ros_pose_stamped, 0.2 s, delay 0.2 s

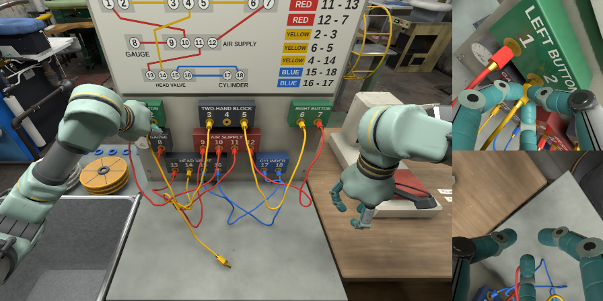R 404 -291 1099, 5 -13 -99, -33 93 -14, 28, tips 0 -22 147, 19 11 147, -19 11 147. L 623 215 1191, 78 -4 -63, 63 -4 78, 8, tips 0 8 143, 11 -7 144, -13 -7 145. Base. Head 0 40. Camera 109 -1 1535, 76 0 -65, 0 -100 0
right_pose: {position: {x: 0.4038, y: -0.2906, z: 1.0993}, orientation: {x: -0.171, y: 0.983, z: -0.068, w: 0.011}}
right_gripper: {position: 0.0275}
right_thumb: {thumb_x: 0.0000, thumb_y: -0.0220, thumb_z: 0.1465}
right_index: {index_x: 0.0188, index_y: 0.0108, index_z: 0.1467}
right_middle: {middle_x: -0.0188, middle_y: 0.0106, middle_z: 0.1469}
left_pose: {position: {x: 0.6235, y: 0.2151, z: 1.1907}, orientation: {x: 0.655, y: 0.620, z: 0.300, w: 0.311}}
left_gripper: {position: 0.0075}
left_thumb: {thumb_x: 0.0000, thumb_y: 0.0079, thumb_z: 0.1435}
left_index: {index_x: 0.0109, index_y: -0.0071, index_z: 0.1445}
left_middle: {middle_x: -0.0127, middle_y: -0.0066, middle_z: 0.1445}
base: {forward: 0.0000, left: 0.0000, turn_left: 0.000}
head: {pan: 0.002, tilt: 0.703}

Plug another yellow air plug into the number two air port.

right_pose: {position: {x: 0.4043, y: -0.2906, z: 1.0991}, orientation: {x: -0.171, y: 0.983, z: -0.068, w: 0.011}}
right_gripper: {position: 0.0277}
right_thumb: {thumb_x: 0.0000, thumb_y: -0.0221, thumb_z: 0.1466}
right_index: {index_x: 0.0189, index_y: 0.0111, index_z: 0.1468}
right_middle: {middle_x: -0.0193, middle_y: 0.0112, middle_z: 0.1471}
left_pose: {position: {x: 0.6264, y: 0.2148, z: 1.1917}, orientation: {x: 0.637, y: 0.614, z: 0.328, w: 0.331}}
left_gripper: {position: 0.0195}
left_thumb: {thumb_x: -0.0010, thumb_y: -0.0026, thumb_z: 0.1369}
left_index: {index_x: -0.0231, index_y: 0.0060, index_z: 0.1164}
left_middle: {middle_x: 0.0247, middle_y: 0.0077, middle_z: 0.1124}
base: {forward: 0.0002, left: 0.0000, turn_left: 0.000}
